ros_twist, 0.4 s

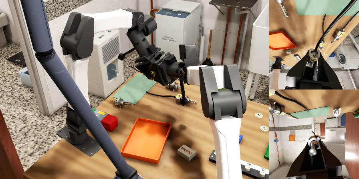R 405 193 137, 11 94 -31, -99 6 -14, 31. L 407 235 135, 12 -51 -85, 99 2 13, 31. Camera -392 -417 779, 60 56 -57, 66 -75 -5

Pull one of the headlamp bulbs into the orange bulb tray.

right_twist: {linear: {x: 0.004, y: -0.003, z: 0.018}, angular: {x: -0.02, y: 0.00, z: 0.16}}
right_gripper: {position: 0.021}
left_twist: {linear: {x: 0.003, y: 0.001, z: 0.018}, angular: {x: 0.05, y: -0.04, z: -0.34}}
left_gripper: {position: 0.021}
